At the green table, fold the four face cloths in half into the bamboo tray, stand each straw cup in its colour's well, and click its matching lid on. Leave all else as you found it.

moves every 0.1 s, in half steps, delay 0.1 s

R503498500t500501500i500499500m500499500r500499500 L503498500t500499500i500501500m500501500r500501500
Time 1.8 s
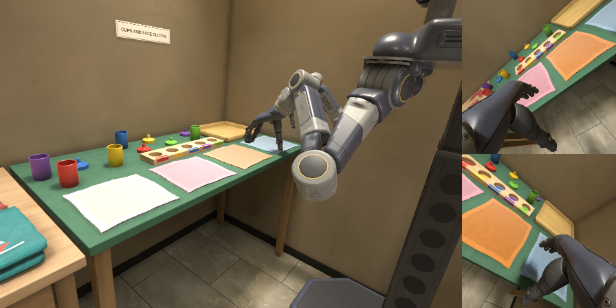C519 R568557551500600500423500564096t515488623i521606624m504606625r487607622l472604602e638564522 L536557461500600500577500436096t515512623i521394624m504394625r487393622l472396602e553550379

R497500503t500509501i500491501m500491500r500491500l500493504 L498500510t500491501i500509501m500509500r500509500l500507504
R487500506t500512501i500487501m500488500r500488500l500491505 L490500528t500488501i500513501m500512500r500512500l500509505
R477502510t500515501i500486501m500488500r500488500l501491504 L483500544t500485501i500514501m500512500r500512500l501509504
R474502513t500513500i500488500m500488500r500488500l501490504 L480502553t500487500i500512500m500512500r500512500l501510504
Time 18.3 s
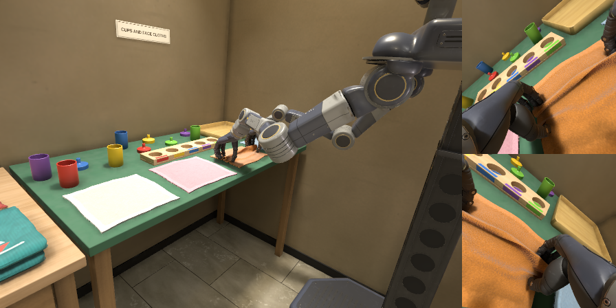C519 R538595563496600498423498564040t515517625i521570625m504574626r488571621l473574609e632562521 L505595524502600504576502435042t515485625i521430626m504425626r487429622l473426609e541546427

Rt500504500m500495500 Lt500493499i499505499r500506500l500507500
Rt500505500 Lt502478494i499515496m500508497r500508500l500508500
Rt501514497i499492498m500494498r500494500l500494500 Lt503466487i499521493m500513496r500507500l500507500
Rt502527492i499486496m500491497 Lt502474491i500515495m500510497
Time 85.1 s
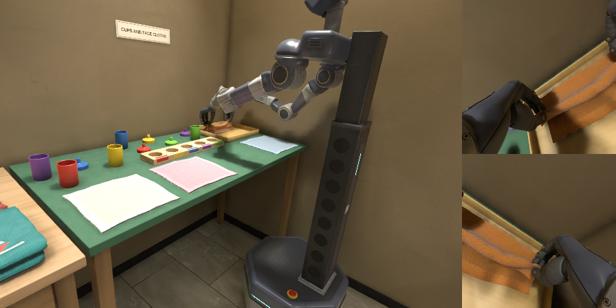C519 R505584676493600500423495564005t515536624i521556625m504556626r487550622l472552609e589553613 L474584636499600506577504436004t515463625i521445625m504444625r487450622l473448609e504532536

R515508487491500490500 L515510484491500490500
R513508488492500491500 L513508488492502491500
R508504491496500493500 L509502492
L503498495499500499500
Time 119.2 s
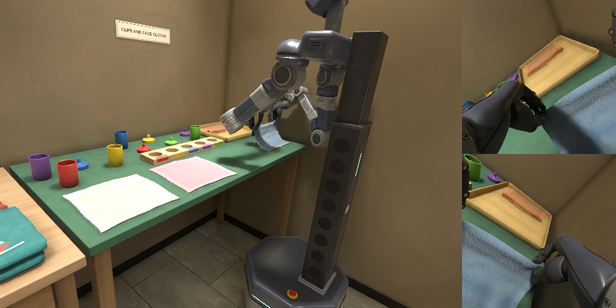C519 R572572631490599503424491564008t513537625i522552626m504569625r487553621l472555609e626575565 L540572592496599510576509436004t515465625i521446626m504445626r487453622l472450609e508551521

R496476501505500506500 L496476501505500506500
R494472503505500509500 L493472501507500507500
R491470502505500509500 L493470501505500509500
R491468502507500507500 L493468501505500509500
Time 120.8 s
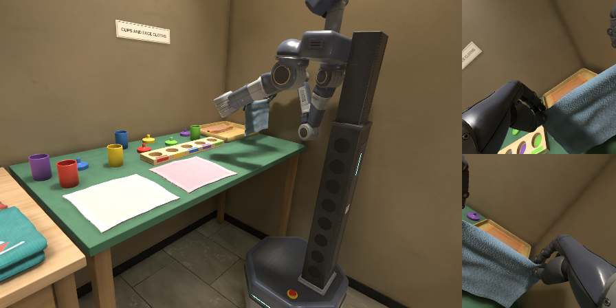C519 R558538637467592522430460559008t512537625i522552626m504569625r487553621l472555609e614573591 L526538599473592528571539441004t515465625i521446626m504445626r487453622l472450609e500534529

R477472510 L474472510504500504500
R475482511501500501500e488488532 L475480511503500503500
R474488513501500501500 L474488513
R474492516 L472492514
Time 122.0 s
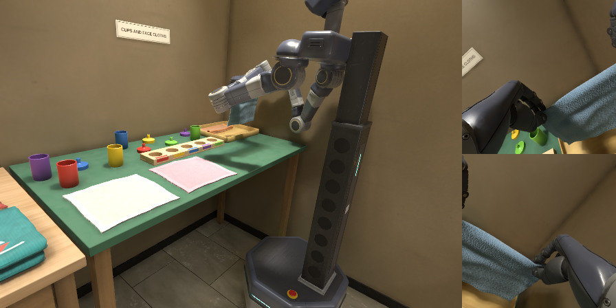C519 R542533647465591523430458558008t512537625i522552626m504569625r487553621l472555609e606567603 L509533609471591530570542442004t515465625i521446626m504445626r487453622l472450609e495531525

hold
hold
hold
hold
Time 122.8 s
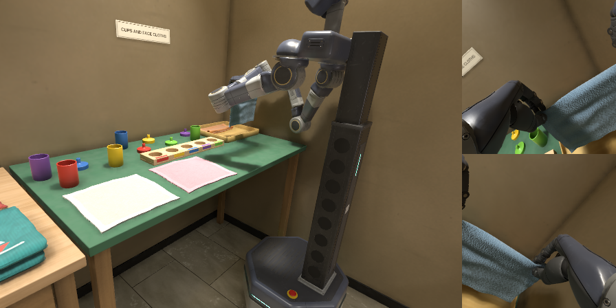C519 R542533647465591524430458558008t512537625i522552626m504569625r487553621l472555609e606567603 L509533609471591530570542442004t515465625i521446626m504445626r487453622l472450609e495531525

hold
hold
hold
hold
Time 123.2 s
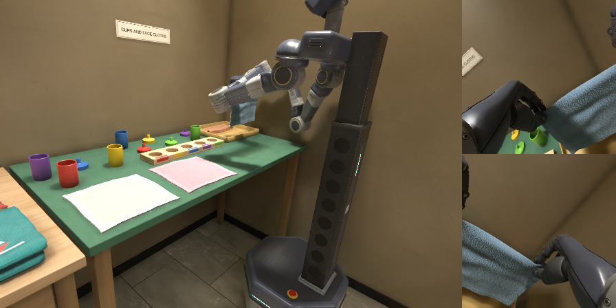C519 R542533647465591524430458558008t512537625i522552626m504569625r487553621l472555609e606567603 L509533609471591530570542442004t515465625i521446626m504445626r487453622l472450609e495531525

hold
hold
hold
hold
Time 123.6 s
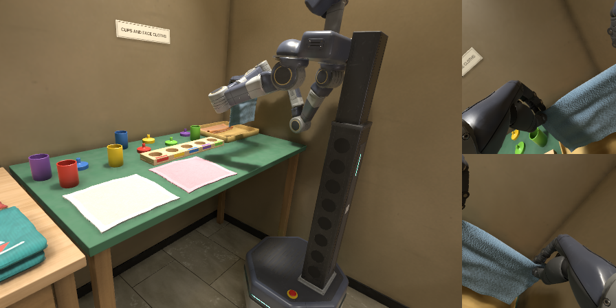C519 R542533647465591524430458558008t512537625i522552626m504569625r487553621l472555609e606567603 L509533609471591530570542442004t515465625i521446626m504445626r487453622l472450609e495531525

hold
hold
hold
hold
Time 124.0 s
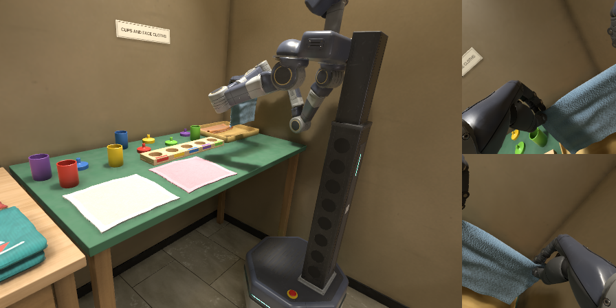C519 R542533647465591524430458558008t512537625i522552626m504569625r487553621l472555609e606567603 L509533609471591530570542442004t515465625i521446626m504445626r487453622l472450609e495531525

R504508496 L503508495
R507518493 L509518492
R509522492 L509522492
R508524490 L506526492
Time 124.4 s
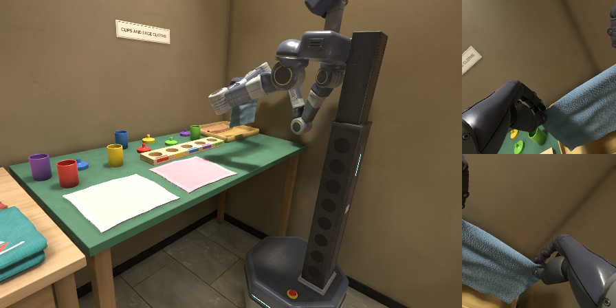C519 R543536646465591524431458558008t512537625i522552626m504569625r487553621l472555609e608569599 L511536608471591530570542442004t515465625i521446626m504445626r487453622l472450609e496533524

R505530493 L505530493
R504532496499500499500 L505532493499500499500e501512486
R503534497 L502534496e499510487
R500536497499500499500 L500536497499500499500
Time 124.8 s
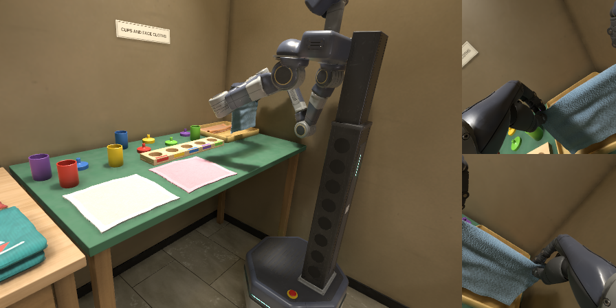C519 R544543646466591523430459559008t512537625i522552626m504569625r487553621l472555609e612572592 L511543607471591530570541441004t515465625i521446626m504445626r487453622l472450609e496536521

R496538501 L496538501497500497500
R493538507499500499500 L491538505
R488538511497500497500 L487536509499500499500
R482534513497500497500 L482534513497500497500
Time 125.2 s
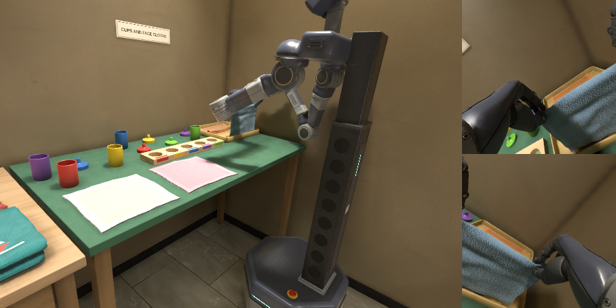C519 R542552647467592521430461559008t512537625i522552626m504569625r487553621l472555609e615574588 L509552609473592528570539441004t515465625i521446626m504445626r487453622l472450609e497540518

R478530517 L478532517
R475528520499500499500 L475530520499500499500e497500494
R473528521497500497500 L473528521500500497500
R473526521 L472526523499500496500
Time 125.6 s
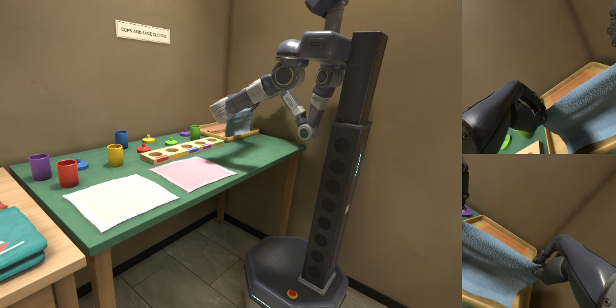C519 R536559652469593519429464560008t512537625i522552626m504569625r487553621l472555609e614573589 L504559613475593527571537440004t515465625i521446626m504445626r487453622l472450609e497541517

R475526520500500497500 L473526521
R478526520500500497500 L476526519499500499500
R479526519499500499500 L478526517499500499500
R478524517499500499500 L479524516499500499500l501501500
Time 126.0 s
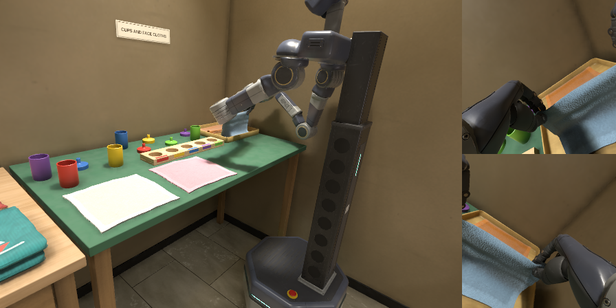C519 R531566657471594519428466560008t512537625i522551626m504569625r487553621l472555609e612572591 L498565618477594525572534440004t515465625i521446626m504445626r487453622l472450609e498542518

R479522516499500499500 L481522515497500497500
R481520515499500499500 L481522515e500494506
R482518513499500499500 L482518513499500499500
R485516511499500499500 L485516511
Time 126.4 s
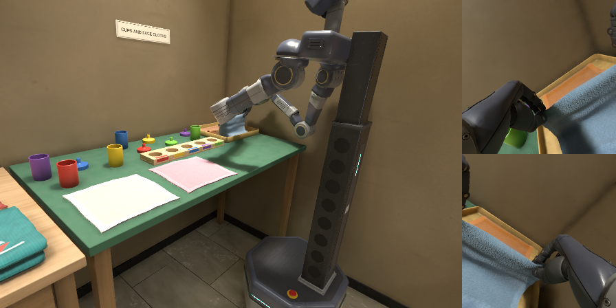C519 R526571660473595517427468561008t512537625i522551626m504569625r487553621l472555609e610571593 L494571622478595524573532439004t515465625i521446626m504445626r487453622l473451609e498541519

R488516511499500499500 L487514509499500499500
R490512509499500499500 L488512508
L493506504
R499500499
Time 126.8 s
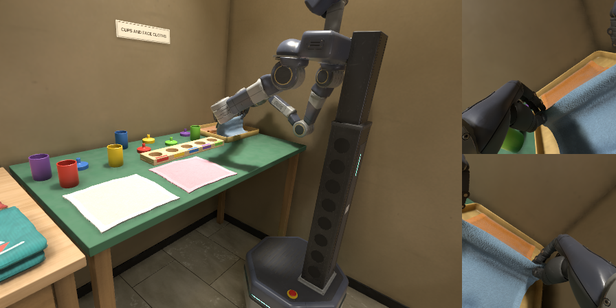C519 R524574662474595516427470561008t512537625i522551626m504569625r487553621l472555609e609570595 L491574624479595523573531439004t515465625i521446626m504445626r487453622l473451609e499541520

hold
L502498496
R501498499
hold
hold
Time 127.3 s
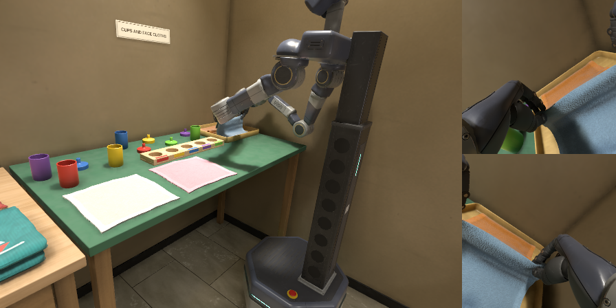C519 R524574662474595516427469561008t512537625i522551626m504569625r487553621l472555609e609571595 L491574624479595523573531439004t515465625i521446626m504445626r487453622l473451609e499541520

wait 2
R497504503 L494504503
R491508508 L490508507
R488512508499500499500 L488512508499500499500
R490514507 L491514508
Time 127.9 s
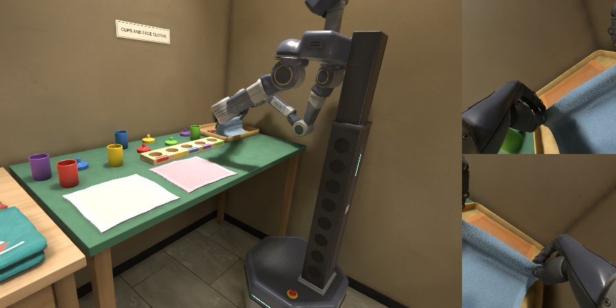C519 R523575663474595516427469561008t512537625i522551626m504569625r487553621l472555609e608570595 L490575625479595523573531439004t515465625i521446626m504445626r487453622l473451609e499541520

R494516505 L493516504499500499500
R497518503499500499500 L496518501
R503522497 L503522497499500499500
R509520492499500499500 L510524491
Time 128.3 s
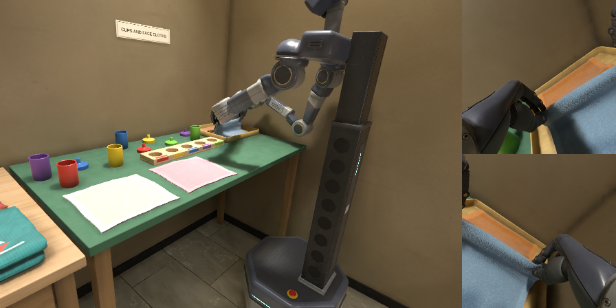C519 R521579665475596515427471562008t512537625i522551626m504569625r487553621l472555609e608570596 L488579626480596522573529438004t515465625i521446626m504445626r487453622l473451609e500542521

R515522487 L515520487500500497500e500506494
R518518484499500499500 L515518484500500497500
R519514483 L517516482499500499500
R519514483499500499500 L519514483497500497500
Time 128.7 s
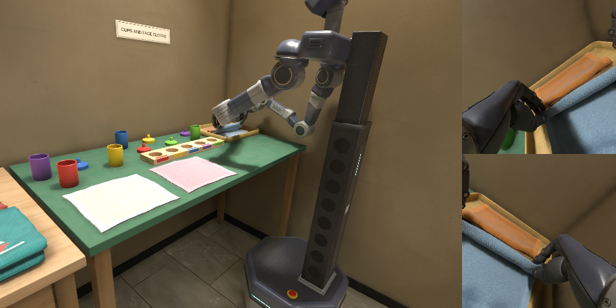C519 R524584662476596514426473562008t512537625i522551626m504569625r487553621l472555609e611572592 L491584624482596521574527438004t515465625i521446625m504445626r487453622l473451609e501544519

R518512484497500497500 L519510483
R518512484 L518512484
R518512487499500499500 L516512485499500499500
R516510488499500499500 L515510487
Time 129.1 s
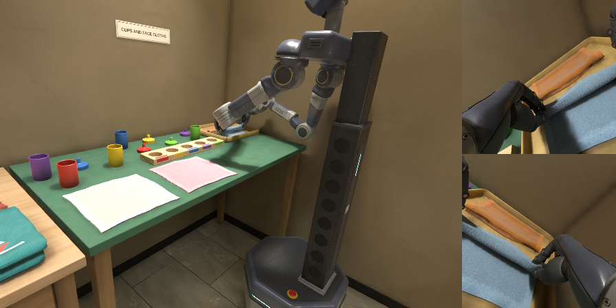C519 R528587659478597513426475562008t512537625i522551626m504569625r487553621l472555609e613573588 L495587620483597520574525438004t515465625i521446625m504445626r487453622l473451609e502547517

R512508489 L512508489499500499500
R510508491499500499500 L508508491
L505504493
hold
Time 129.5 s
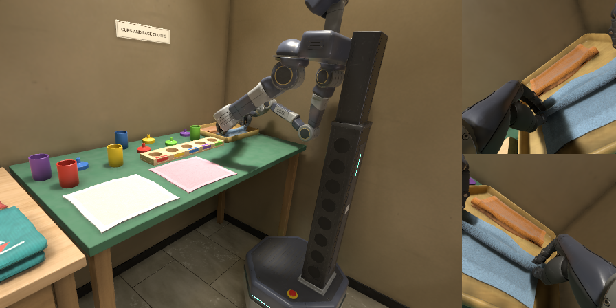C519 R530589657479597512426476562008t512537625i522551626m504569625r487553621l472555609e615574586 L498589619484597519574524438004t515465625i521446625m504445626r487453622l473451609e503548516

hold
R494486503 L496486504
R488474508501500501500 L490474509501500501500
R487466509503500503500 L487464509
